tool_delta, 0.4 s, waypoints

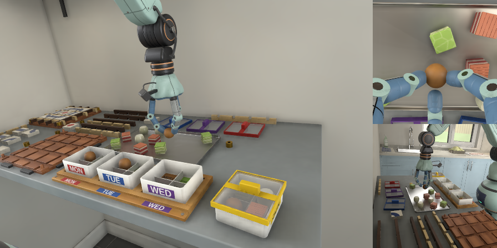R -69 226 613, 0 100 0, -54 0 84, 21, tips 0 -19 147, 18 12 147, -12 7 144. Base. Camera 1146, -4 34 94, 99 11 0

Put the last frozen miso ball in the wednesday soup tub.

R553404485500500500486t500506498i496492497m500500500 B500500500
